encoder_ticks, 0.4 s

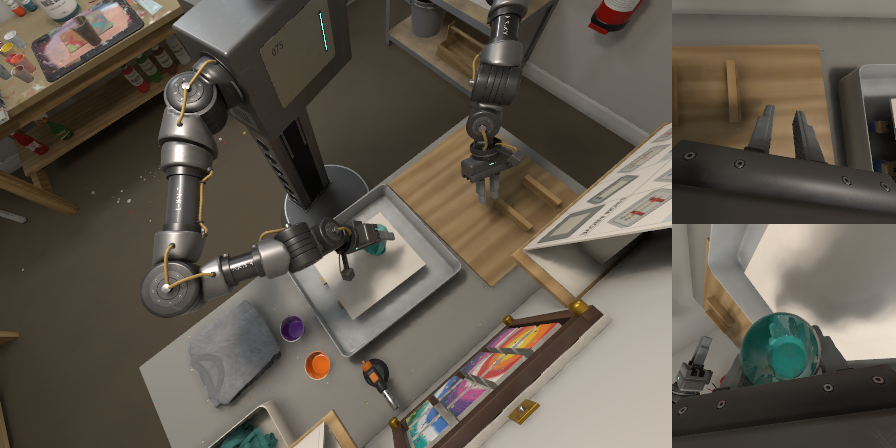R joints 74 56 -92 122 -40 -17 6, 492 -194 133, 35 54 -77, -56 -53 -63, 60. L joints 95 19 -115 92 -39 -19 -52, 654 71 145, 49 -30 -82, -51 -86 0, 24. Torso joints 772. Base. Camera 645 -405 915, -33 21 -92, 78 62 -14
2888,2691,1000,3440,1597,1854,2116,60,3130,2262,734,3091,1602,1835,1460,24,772,0,0,2048

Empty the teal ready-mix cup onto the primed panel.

2910,2699,970,3454,1593,1868,1773,59,3129,2262,734,3090,1603,1835,1459,24,772,0,0,2048
